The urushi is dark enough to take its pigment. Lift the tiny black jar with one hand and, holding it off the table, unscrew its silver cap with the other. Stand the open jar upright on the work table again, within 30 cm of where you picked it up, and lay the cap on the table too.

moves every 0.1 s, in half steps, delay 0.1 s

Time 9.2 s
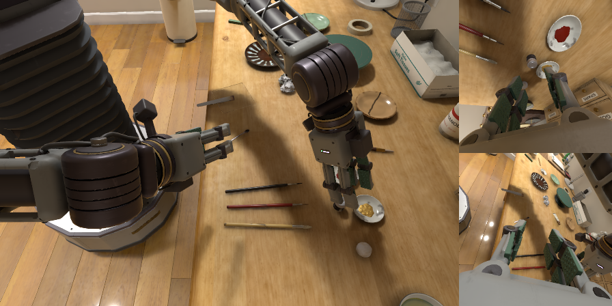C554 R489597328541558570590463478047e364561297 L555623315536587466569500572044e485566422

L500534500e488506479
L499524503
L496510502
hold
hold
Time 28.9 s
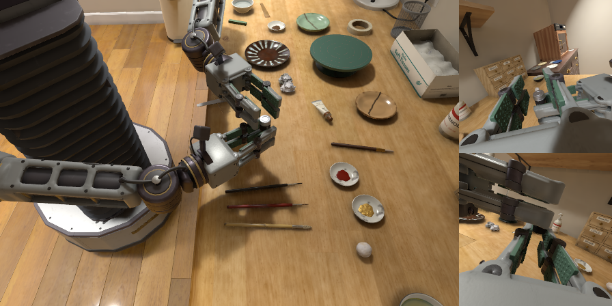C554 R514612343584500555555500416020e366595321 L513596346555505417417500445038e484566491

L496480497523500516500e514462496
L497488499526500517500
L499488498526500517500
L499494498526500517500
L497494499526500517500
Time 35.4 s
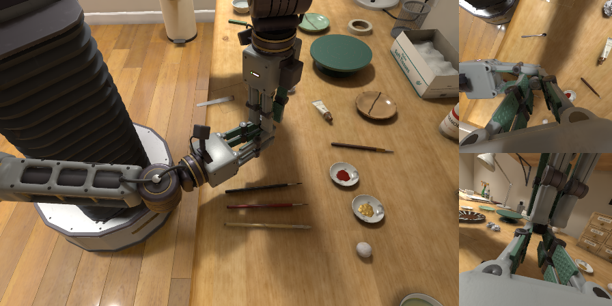C554 R514612344583500555555500417020e366595321 L515599345501600499555500584021e494551443

L493496503503418501500
L493498503501420502500
L495498503501420502500e498502492
L495496503502418504500
L494496501501418502500
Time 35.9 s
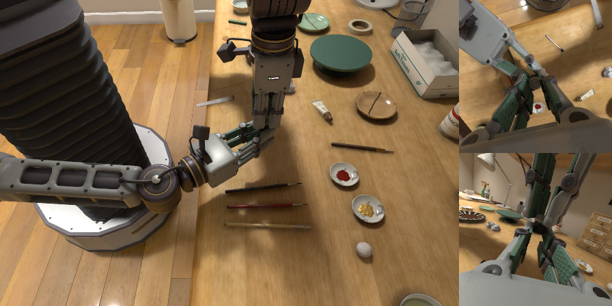C554 R514612344583500555555500417020e366595321 L515599345501600500482500598021e494552443

L494498501501418502500
L494496501501418502500
L494498501501426502500e498502492
L494498501500440500500
L494496501500460500500
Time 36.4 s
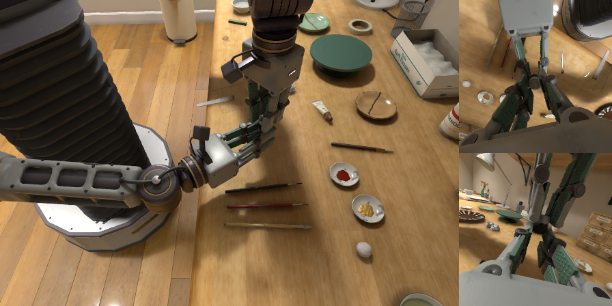C554 R514612343584500555555500416020e366595322 L515599345500600500424500565021e494553442

hold
L496490500
L496482500
L496480500
hold
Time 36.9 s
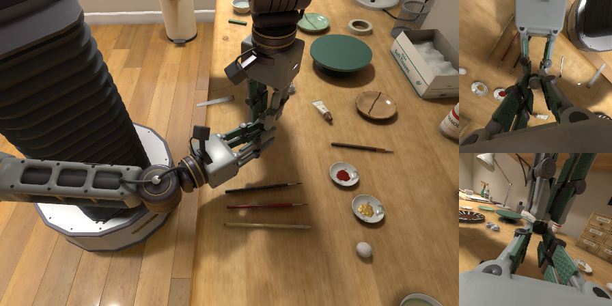C554 R514612343584500555555500416020e366595321 L515596345500600500419500559021e494552442

L496494500500500500500
hold
hold
L509474505500514500500
L523452511500528500500
L551458525500532500500
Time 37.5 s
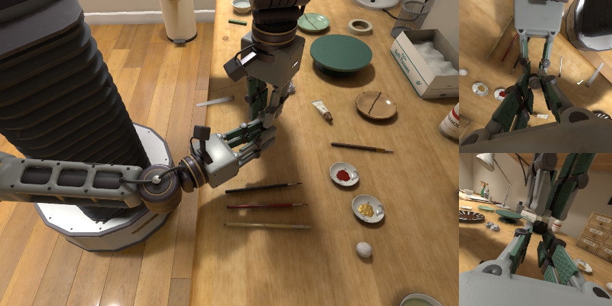C554 R514612343584500555555500416020e366595321 L516593345500600500423500564021e494550442

L579486536500532500500
L593510543500534500500
L590526542499534498500e501498506
L565554531499534498500e499508503
L540578519499534498500e497518499
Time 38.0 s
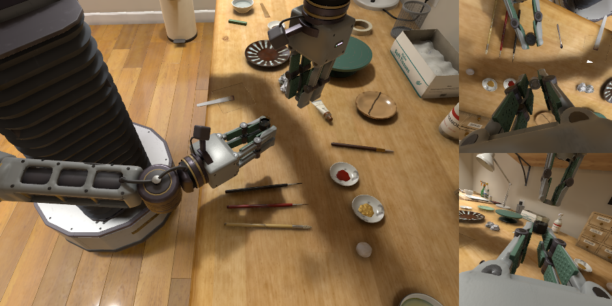C554 R514612343584500555555500416020e366595322 L537594355499600500446499584021e495549445

L518594509499534498500
L504598505499532498500
L498590501499532498500
L496582500499534498500
L496570500499534498500
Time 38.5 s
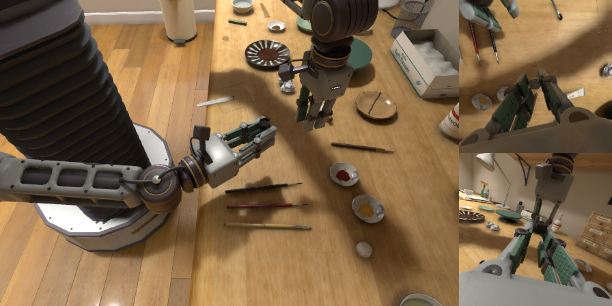C554 R514612343584500555555500416020e366595321 L542619357500600500475500597021e493558445

L496562500499530498500
L498548501500518500500
L498540501
L497530499
L496524500499500498500
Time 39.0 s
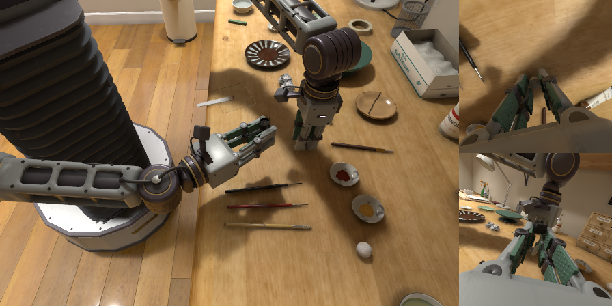C554 R514612343584500555555500416020e366595321 L541635357500600501493499600021e492563443

L496510502
hold
hold
L498502501500500500517
hold
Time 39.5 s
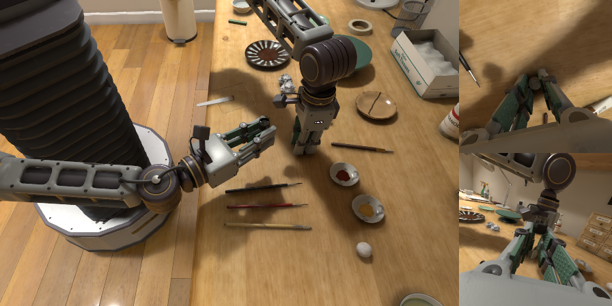C554 R514612343584500555555500416020e366595321 L541637357500600500493500600021e491564443

hold
L497500504
L497494504
L497470504e505484496
L496440502
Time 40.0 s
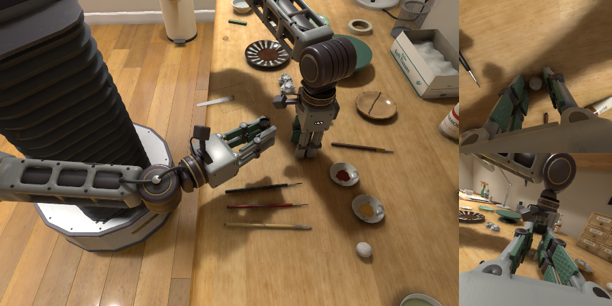C554 R514612343584500555555500416020e366595321 L541636357500600500493500600038e492562444

L497410499
L496398500
L498392501
L496392500
L496392500e507458490
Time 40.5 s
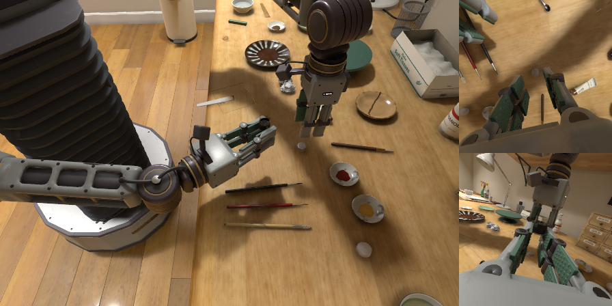C554 R514612343584500555555500416020e366595321 L541613357501600500493500600038e494554446

L490396498
L468410488
L440430475
L419460465
L411486462
